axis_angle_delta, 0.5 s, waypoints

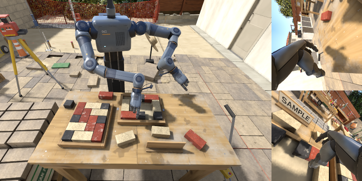R 622 69 93, -1 -5 -100, 93 -38 1, 52, tips 17 0 124, 28 92 125, 6 44 72, -13 40 65. L 521 459 177, -11 66 -74, -99 -17 -1, 50, tips 17 -1 123, 28 -92 125, 6 -44 74, -13 -40 67. Base. Camera 1111 -86 759, -70 21 -68, 24 97 4

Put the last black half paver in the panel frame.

right position: -8.5 -17.7 0.2; rotation: -0.97 0.24 -0.01 14.4; gripper: 5.1; thumb: 0.0 0.0 0.0; index: 0.0 0.0 0.0; middle: 0.0 0.0 0.3; ring: 0.0 0.0 0.1
left position: 0.0 -0.1 0.0; gripper: 5.1; thumb: 0.0 0.1 0.0; index: -0.1 0.1 0.0; middle: 0.0 0.0 0.0; ring: 0.0 0.0 -0.1
base: 0.0 0.0 0.0
